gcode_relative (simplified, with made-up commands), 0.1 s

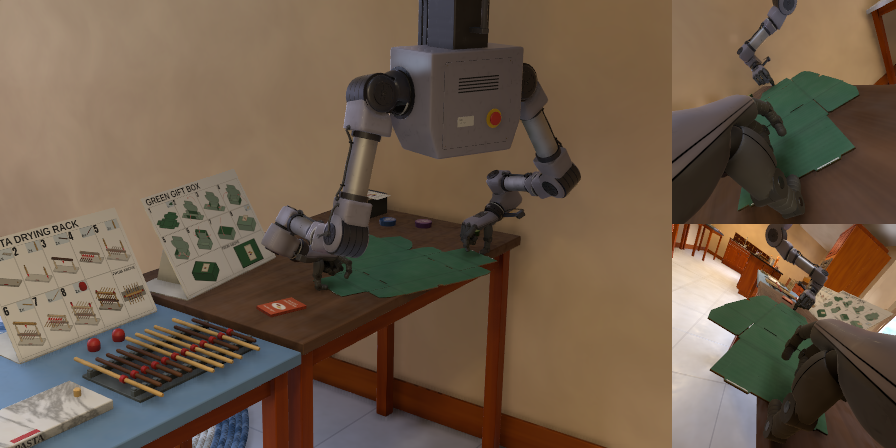R 290 -323 814, -11 34 -93, -2 94 35, 35, tips 15 12 112, 24 80 114, 5 44 74, -11 40 66, -27 37 59. L 278 181 813, -10 -34 -93, -3 94 -34, 35, tips 16 -12 112, 24 -80 114, 5 -44 74, -11 -40 66, -27 -37 60. Base. Camera -1818 1454 1707, 82 -50 -28, -52 -85 0

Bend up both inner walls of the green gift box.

T1 G91 G1 X0.3 Y0.5 Z1.0 A0.0 B0.0 C0.0 S35.1
T2 G91 G1 X0.3 Y-1.2 Z1.9 A0.0 B0.0 C0.0 S34.8
